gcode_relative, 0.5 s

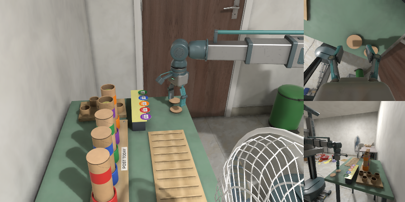R 730 -175 57, 0 0 -100, 50 -87 0, 64. Base. Camera 923 722 599, -8 -85 -51, -100 9 0

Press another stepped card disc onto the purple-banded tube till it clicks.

G91 G1 X-0.3 Y-1.1 Z-38.7
